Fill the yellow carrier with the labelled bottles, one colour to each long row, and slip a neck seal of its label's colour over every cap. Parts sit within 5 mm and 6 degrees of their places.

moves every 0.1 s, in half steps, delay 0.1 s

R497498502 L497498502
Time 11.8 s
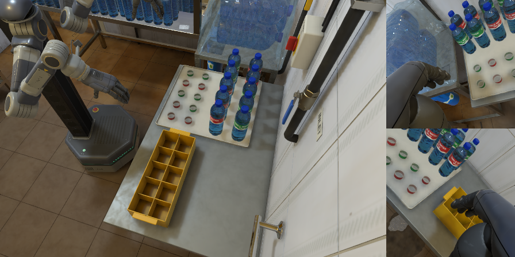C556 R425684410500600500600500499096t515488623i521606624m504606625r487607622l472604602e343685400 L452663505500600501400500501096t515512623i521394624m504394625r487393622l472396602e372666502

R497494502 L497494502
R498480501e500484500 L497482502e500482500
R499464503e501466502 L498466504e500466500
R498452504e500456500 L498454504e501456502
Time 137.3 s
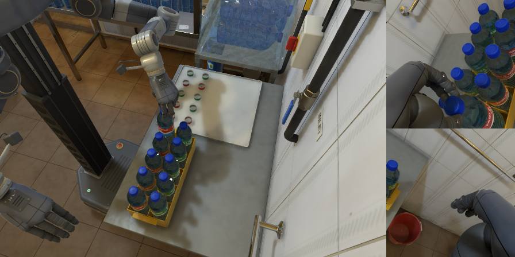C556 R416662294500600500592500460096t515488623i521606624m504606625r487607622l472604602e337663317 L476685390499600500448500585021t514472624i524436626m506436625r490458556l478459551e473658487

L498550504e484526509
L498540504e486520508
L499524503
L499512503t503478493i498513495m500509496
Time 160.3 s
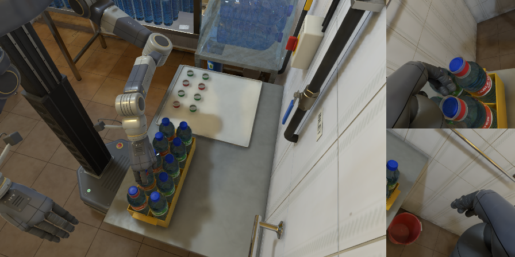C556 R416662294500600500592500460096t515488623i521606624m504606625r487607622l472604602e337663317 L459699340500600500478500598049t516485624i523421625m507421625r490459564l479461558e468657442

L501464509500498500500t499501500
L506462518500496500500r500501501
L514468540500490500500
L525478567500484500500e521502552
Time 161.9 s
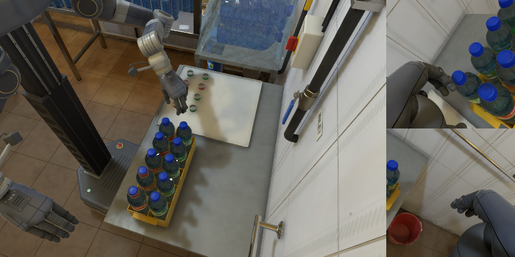C556 R416662294500600500592500460096t515488623i521606624m504606625r487607622l472604602e337663317 L485690404500600499429500571050t515486624i523421625m507421625r490460566l478461559e466666497

L537532596500476500500e440524567
L536540595500478500500e434524561
L535554588500480500500e430526550
L533566580502480499500e430526538
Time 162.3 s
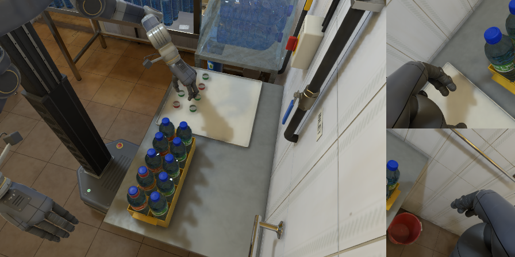C556 R416662294500600500592500460096t515488623i521606624m504606625r487607622l472604602e337663317 L494697425500600499418500557050t515486624i523421625m507421625r490460566l478461559e452671513

L526578568502482499500e432528526
L520588555500486500500e436528514
L515592538500490500500e446526503
L510590525500494500500e459524496
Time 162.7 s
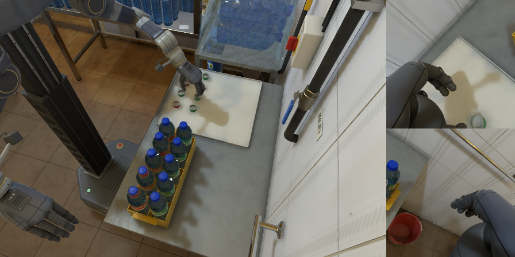C556 R416661294500600500592500460096t515488623i521606624m504606625r487607622l472604602e337663317 L500714440500600500411500546050t515486624i523421625m507421625r490460566l478461559e436678519

L504578514e470520492
L500564507e481516490
L499546503e489512493
L499530503e494508494
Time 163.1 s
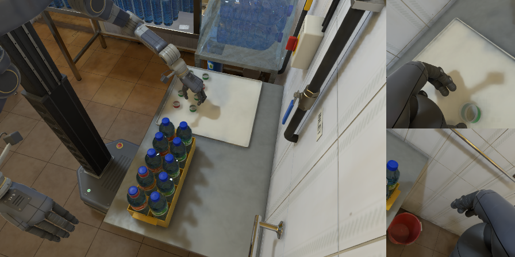C556 R416662294500600500592500460096t515488623i521606624m504606625r487607622l472604602e337663317 L501732444500600500410500543050t515486624i523421625m507421625r490460566l478461559e429682518

L499514503e496504498
Le499502498
hold
hold
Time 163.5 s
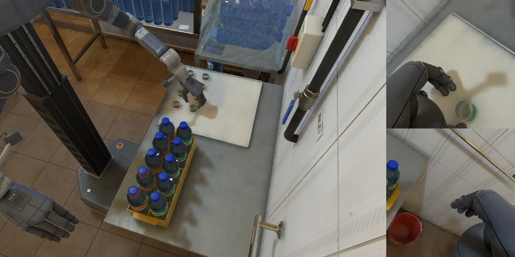C556 R416662294500600500592500460096t515488623i521606624m504606625r487607622l472604602e337663317 L501736444500600500410500543050t515486624i523421625m507421625r490460566l478461559e428683517

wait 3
L500498500
hold
L498500501500498500500
hold
hold
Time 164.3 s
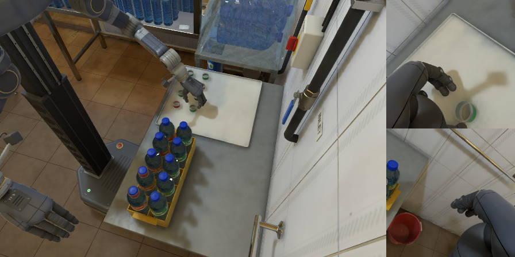C556 R416662294500600500592500460096t515488623i521606624m504606625r487607622l472604602e337663317 L501736444500600500410500543050t515486624i523421625m507421625r490460566l478461559e428683517

L498508504
L496518505
L498526504
L499530503t500496500i500504500m500505500
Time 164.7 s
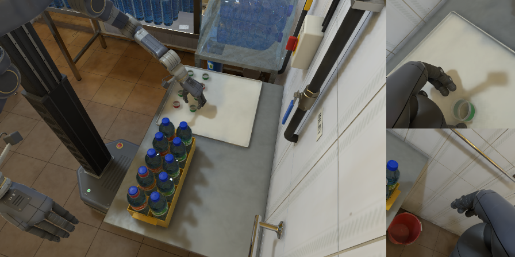C556 R416662294500600500592500460096t515488623i521606624m504606625r487607622l472604602e337663317 L501738444500600500410500543050t515486624i523421625m507421625r490460566l478461559e427684516

L498526501t500489500i500511500m500511500
L498518501t501488499i500506500m499505499r500500499
L498510501t500499500m500502500r500499500
Lt500498500i500503500m500503500
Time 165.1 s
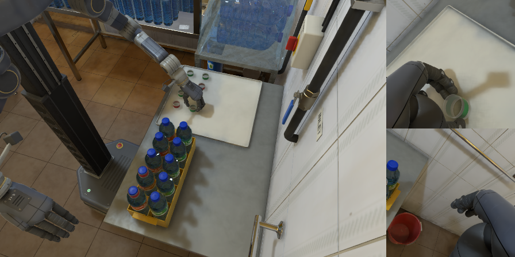C556 R416662294500600500592500460096t515488623i521606624m504606625r487607622l472604602e337663317 L501744444500600500410500543033t515477624i523429626m506429625r490460566l478461559e426685515

Lt500493499i500506499m500505499
L498496501t502475493i499514497m499512496r500500497l501500498
L498484501t504463485i498519494m499518492
L499468503t503469489i498516495m499516494r500500497l501500497
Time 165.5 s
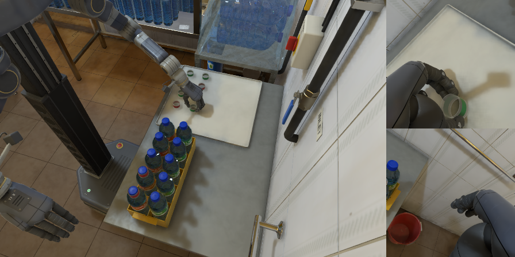C556 R416662294500600500592500460096t515488623i521606624m504606625r487607622l472604602e337663317 L501744444500600500410500543028t515474624i524432625m506431625r490459565l479461559e426686515

L498446501t502474491i498514496m500515495r500500497
L497426499500502500500t502479493i498511497m500512496l500500498e522480515
L497408490t501484496i499508498m501509497r500500497l500500498e534474515
L494400482500504500500t501489498i499505499m500507498r500500497l500499498
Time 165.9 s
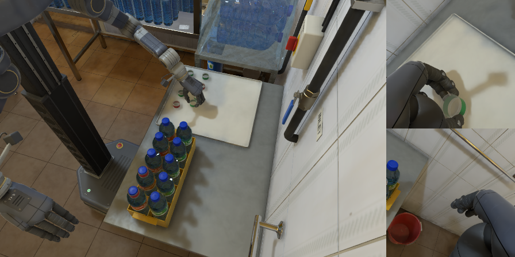C556 R416662294500600500592500460096t515488623i521606624m504606625r487607622l472604602e337663317 L501733444500600500410500543026t515473624i524433625m506431625r490459561l479461556e428683517

L491400468500508500500t500493499i499504500m500505499l500499498
L488404456500510500500t500494499i499502500m500504499r500499497l500499498
L483412443500512500500t500496499i500501500m500503499r499499498e575470477
L482420432500514500500t500497499i500500499m501502499r499498500l500499500
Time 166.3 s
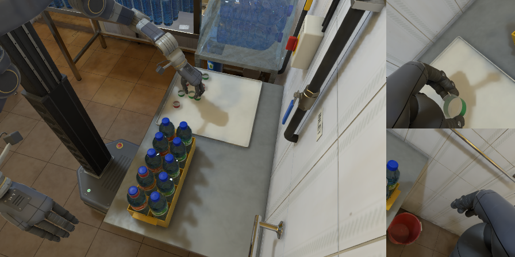C556 R416662294500600500592500460096t515488623i521606624m504606625r487607622l472604602e337663317 L499711437500600500412500548028t515475624i524433625m506431625r491459558l479460553e439678517

L480430421500516500500t500498500i500499500r500499502l500500501
L479440415500518500500r500500503l500500502
L476448410500518500500t500493499i499502500m500504499e576464435
L475456406500518500500t500490498i499504499m499505499r500500499l501500500e569462428
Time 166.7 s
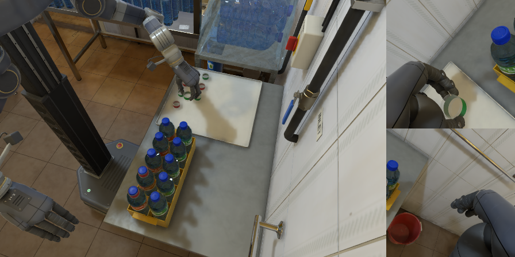C556 R416662294500600500592500460096t515488623i521606624m504606625r487607622l472604602e337663317 L495695420500600500418500558030t515476624i524432625m507430625r490458559l478459553e457671507

L474464404500520500500t500492498r500499497l500499498e558466420
L473470402498522501500e546470420
L474476399498522501500t500494499l500500499e537472416
L474480399499520498500r500500501e531472413
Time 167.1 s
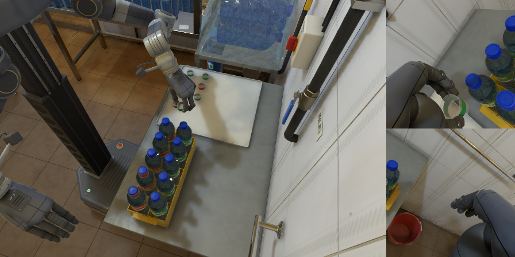C556 R416662294500600500592500460096t515488623i521606624m504606625r487607622l472604602e337663317 L490687398500600501428499570029t515475624i523432625m506431625r490458558l478458552e470663490

L474484399499520498500l501501501e522474414
L474488399497520499500i500503500e514472413
L474492399497522499500m501503500
L474494399498522501500t500494499
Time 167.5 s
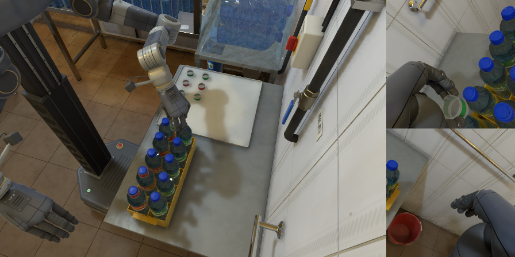C556 R416662294500600500592500460096t515488623i521606624m504606625r487607622l472604602e337663317 L485683374500600501440499580029t515476624i523432625m506431625r490458558l479459553e476656470

L476496398498520501500t500495499i500502499m500502499r500501501l500500501
L476496398497520499500t500496499
L474498399497522499500t500497499m500502499r500501502l500500502e480472414
L474500399499522498500i499501500r500501502l500501502e473468414
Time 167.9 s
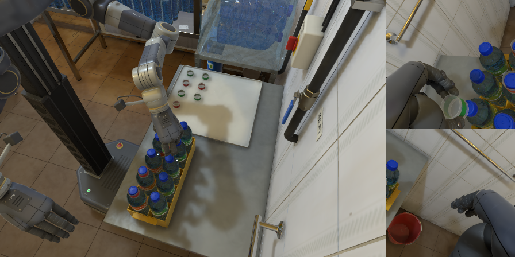C556 R416662294500600500592500460096t515488623i521606624m504606625r487607622l472604602e337663317 L479683351499600501454499589030t515476624i524432625m506431625r490458559l479459554e474651450

L477500405499520498500t501492499i499503500m500504500e464474417
L478500411497518499500t501488498i499505499m500505499r500499499l500500499e457478421
L483504427497516499500m500506498r500499497l501499498e458478432
L488506443497512499500t501491498m500505498l501499498
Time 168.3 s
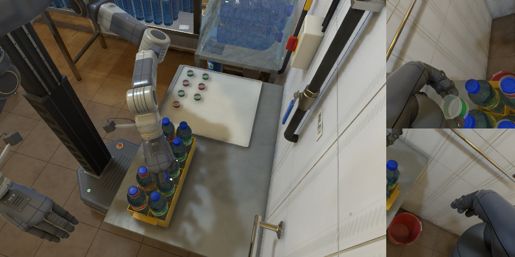C556 R416662294500600500592500460096t515488623i521606624m504606625r487607622l472604602e337663317 L474683328499600501469499595029t515475624i524432626m506431626r490459561l478460555e466645431

L492508463497508499500t501494499i500503500m500504499r500499498l500499498
L495510480t500495499m500503499
L499508494499502498500t500496499i500502499m500502499r500500501l500500501
L501502502t500497499i499502499r500501502l501501502
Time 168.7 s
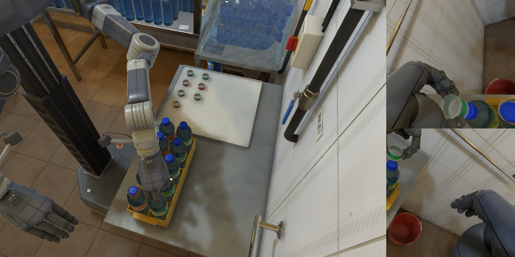C556 R416662294500600500592500460096t515488623i521606624m504606625r487607622l472604602e337663317 L472685318499600501475499597029t515476624i524432626m507431626r490458558l478459552e460642422

Lr500501503l501501503
Lt500495500
Lt501490498i500504499m500504499
Lt501488498i500505499m500505499r499499498l500499498
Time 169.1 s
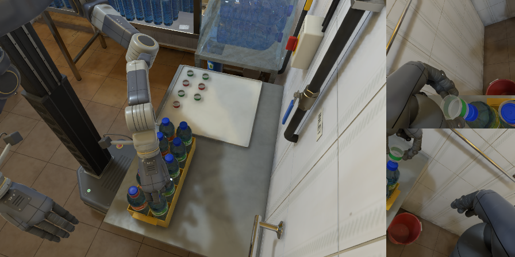C556 R416662294500600500592500460096t515488623i521606624m504606625r487607622l472604602e337663317 L472685318500600500476500597030t515477624i523432625m507431625r490459561l479460555e459642421

Lt501490498
L499498505t500492499i499504500m500504499r500500497
Lt500494499i499503500r500500498l500500498
Lt500495499i499502499m500503499r500500499l500500499
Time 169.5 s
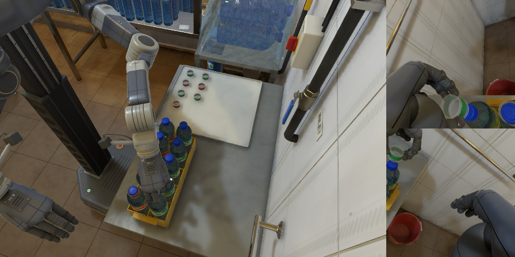C556 R416662294500600500592500460096t515488623i521606624m504606625r487607622l472604602e337663317 L472685318500600500476500597029t515476624i524433626m507431626r490458559l478459553e459642421

Lt500496499m500502499r500500501l500500501
Lt500497499i500501499r500501503l501501502
L498504504i500501500r500501503l501501503
L497514502t500494499i500502500m500503499
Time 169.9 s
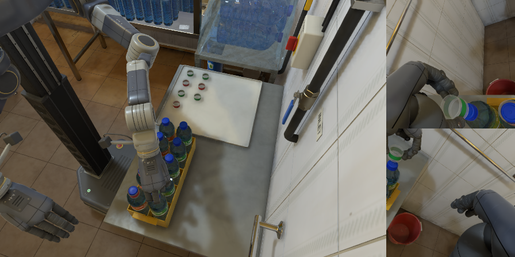C556 R416662294500600500592500460096t515488623i521606624m504606625r487607622l472604602e337663317 L472685318500600500476500597030t515476624i524432625m507431625r490459559l478459554e459642421

L497524502t501490498i499504499m500505499r500499500l500499500
L497530502t501488498i499505499r500499498l500499498
L497532502t501490498r500499497
L498532504l500499498
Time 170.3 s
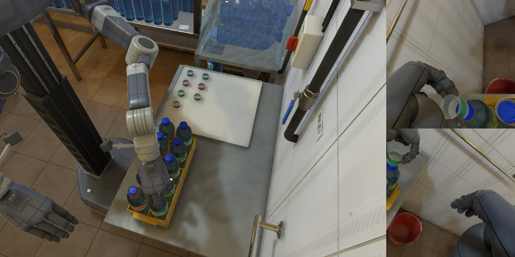C556 R416662294500600500592500460096t515488623i521606624m504606625r487607622l472604602e337663317 L472690318500600500476500597029t515476624i524432625m507431626r490458560l478459555e458645421

L499528503t500493499i500504500m499504499r500499498l500499498
L500526504t500494499i500503500l500500499
L498520504t500497499i500502499m500502499
L498510504t500499500i500500499m501500500r500501501l500500501
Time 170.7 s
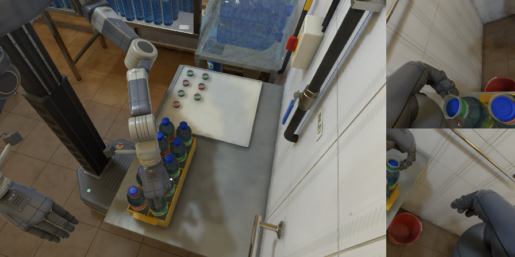C556 R416662294500600500592500460096t515488623i521606624m504606625r487607622l472604602e337663317 L471697318500600501476499597029t515476624i524432626m506431626r490457558l478458552e457648421

Lt500501500i500498500m501498500l500500501
Lt500502500i500497500m500497500
Lt500503500i499496500m500496500
Lt500507500i500492500m500492500r500500502l500500501
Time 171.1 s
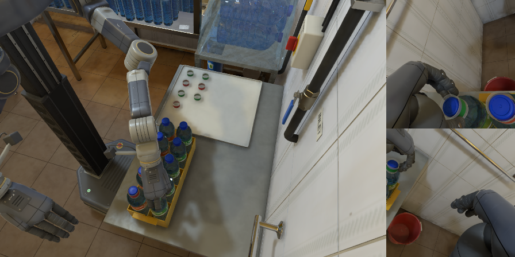C556 R416662294500600500592500460096t515488623i521606624m504606625r487607622l472604602e337663317 L471699318500600500476500597033t515477624i524431625m507429626r490458558l478459553e457648421

Lt500507500i500491500m500493500r500502503l501502503
Li500494500r500502504l500501503
Lt500503500r500502503
L499494503r500500502l500500502
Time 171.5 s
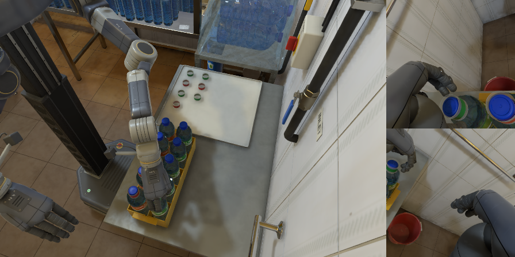C556 R416662294500600500592500460096t515488623i521606624m504606625r487607622l472604602e337663317 L471699318500600500476500597048t515484624i524421625m507421626r490460562l478460556e457649421

L499484503r500499503l501501503
L499470505l501501503
L500454512500498500500r500500502
L500446523500496500500
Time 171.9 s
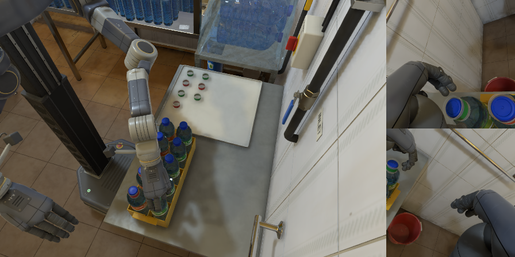C556 R416662294500600500592500460096t515488623i521606624m504606625r487607622l472604602e337663317 L471696318500600500476500597050t515486624i524421625m507421626r490460565l479461559e458647421

L500454548500490500500e538492538
L504466574500484500500e549504561
L507478595500480500500e549516576
L508490606500478500500e543522582
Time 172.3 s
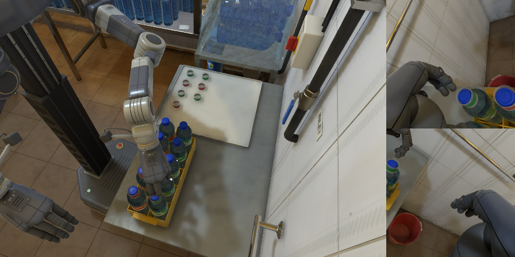C556 R416662294500600500592500460096t515488623i521606624m504606625r487607622l472604602e337663317 L472686327500600500468500595050t515486624i524421625m507421626r490460566l479461559e466646431

L508498609501476502500
L506500610501476502500
L506500610503476501500
L506502610503476501500e512522581
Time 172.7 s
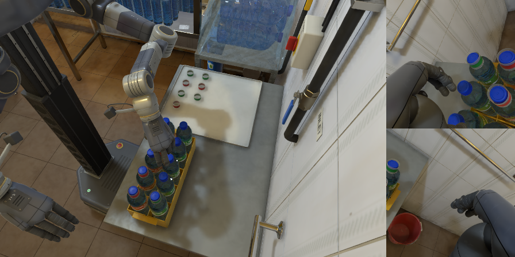C556 R416662294500600500592500460096t515488623i521606624m504606625r487607622l472604602e337663317 L474685350500600499452501588050t515486624i524421625m507421626r490460566l479461559e474653450

L508504609503476501500e508520581
L508506609503476501500e500524581
L508506609501478502500e493524580
L508508609503478501500e486526580
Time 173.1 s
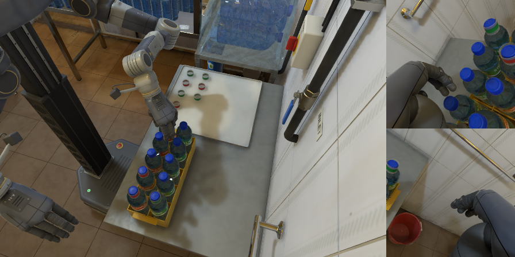C556 R416662294500600500592500460096t515488623i521606624m504606625r487607622l472604602e337663317 L476685374500600499437501577050t515486624i524421625m507421626r490460566l479461559e475658469

L506512610503476501500e478528582
L505516608501476502500e471528586
L507520607500476500500e461528588
L508524606502476499500e452528588
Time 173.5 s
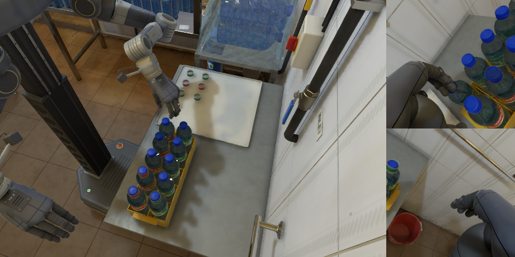C556 R416662294500600500592500460096t515488623i521606624m504606625r487607622l472604602e337663317 L477687397500600499424500565050t515486624i524421625m507421626r490460566l479461559e470665488

L507528604503478501500e442526587
L506532603503478501500e432526586
L507540600501478502500e419524584
L507548595501478502500e410518580
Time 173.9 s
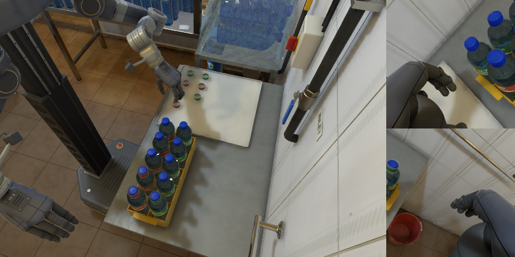C556 R416662294500600500592500460096t515488623i521606624m504606625r487607622l472604602e337663317 L479694420500600500414501550050t515486624i524421625m507421626r490460566l479461559e456671508

L505556589502480499500e405510571
L504566583502482499500e404504562
L504576571500484500500e413500550
L505584560500486500500e426496536
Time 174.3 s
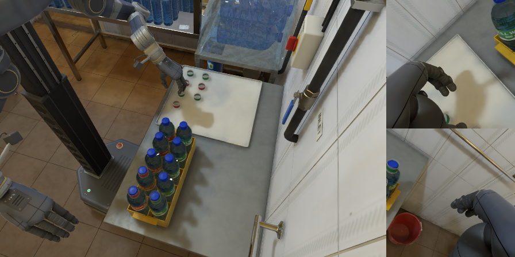C556 R416662294500600500592500460096t515488623i521606624m504606625r487607622l472604602e337663317 L480706440500600500407500536050t515486624i524421625m507421626r490460566l479461559e435674524

L502588543501490502500
L500584528500494500500e476492514
L500574516e499488510
L501560509e501498502
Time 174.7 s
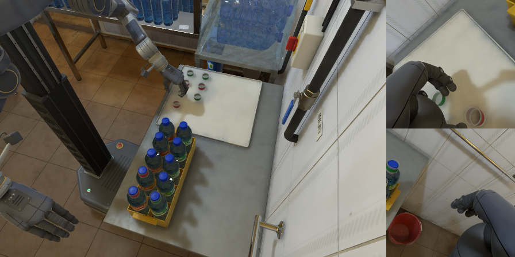C556 R416662294500600500592500460096t515488623i521606624m504606625r487607622l472604602e337663317 L481725449500600500404500529050t515486624i524421625m507421626r490460566l479461559e423673530

L499542503
L498526501
L498510501
hold
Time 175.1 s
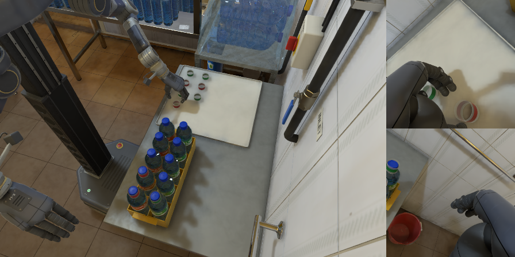C556 R416662294500600500592500460096t515488623i521606624m504606625r487607622l472604602e337663317 L481736450500600500404500529050t515486624i524421625m507421626r490460566l479461559e423673530

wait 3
L498500501
L500500500
hold
hold
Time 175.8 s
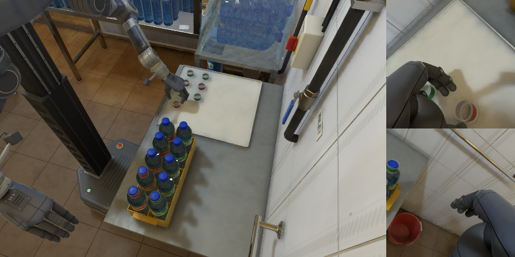C556 R416662294500600500592500460096t515488623i521606624m504606625r487607622l472604602e337663317 L481736450500600500404500529050t515486624i524421625m507421626r490460566l479461559e423673529

L498500501
L497508502e504496500
L495518503e510494501
L497526502e516492500
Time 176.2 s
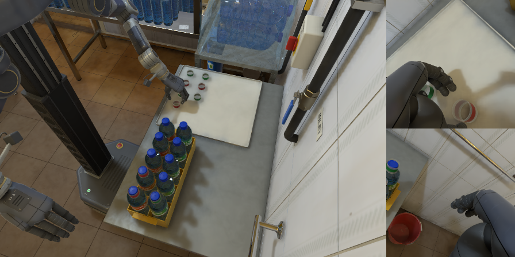C556 R416661294500600500592500460096t515488623i521606624m504606625r487607622l472604602e337663317 L481737450500600500404500529050t515486624i524421625m507421626r490460566l479461559e423673529

L498530501t500496500i500504500m500505500e512500497
L499526503t500492500i500508500m500508500
L498518501t501488498i500506499m499506498r500500499l500500499
L499510503t500498500i500502500m500503500r499500500l501500500
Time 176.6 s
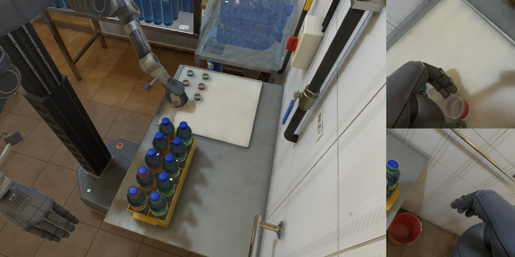C556 R416662294500600500592500460096t515488623i521606624m504606625r487607622l472604602e337663317 L481743450500600500404500529039t515480624i524427625m507427626r490460566l479461559e425673529

Lt500497500i500504500m500504500
Lr500500501l500500501
L498496501t500499500i500502500m500501500
L498484501t501482495i499508498m499508497r500499498l500500499
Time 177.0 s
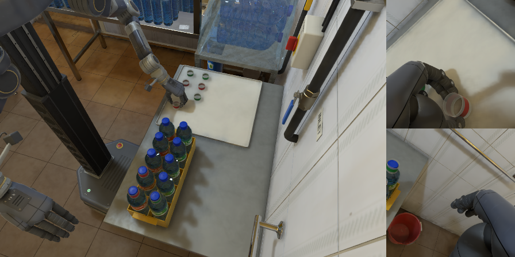C556 R416662294500600500592500460096t515488623i521606624m504606625r487607622l472604602e337663317 L481744450500600500404500529031t515477624i524430625m506431625r490460566l479461560e425673529

L498468501t503468489i498515496m499515494r500500497l501500497
L498444501i498516495r500500497
L497424499t503475492i498516496m500512496r500500497l501499497
L496408493500502500500t502482495i499511497m500508497r500500497
